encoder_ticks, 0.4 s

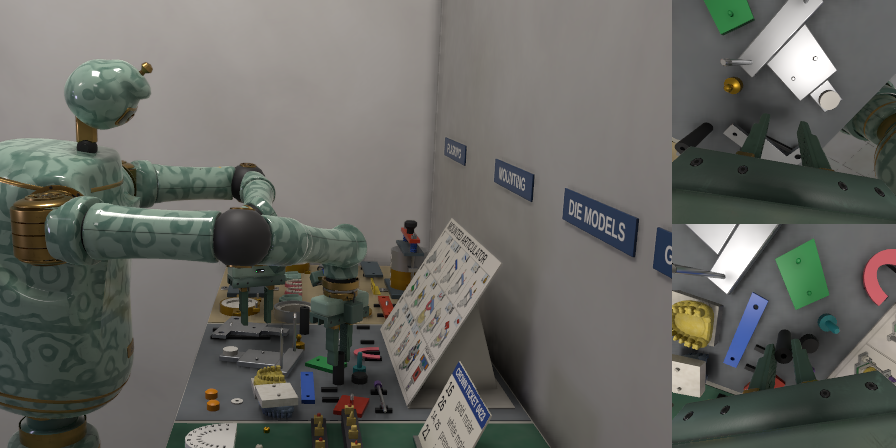R joints 101 18 -105 77 -112 91 -100, 555 -87 905, 0 0 -100, 75 66 0, 21. L joints 98 30 -97 119 -126 101 -14, 395 87 924, 0 0 -100, -95 -32 0, 38. Torso joints 294. Base. Camera 441 -1476 1426, 7 98 -19, 100 -7 3
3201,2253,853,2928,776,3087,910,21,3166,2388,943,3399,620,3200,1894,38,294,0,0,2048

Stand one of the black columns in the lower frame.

3197,2253,852,2926,775,3084,910,13,3211,2499,923,3304,673,3179,1677,38,294,0,0,2048
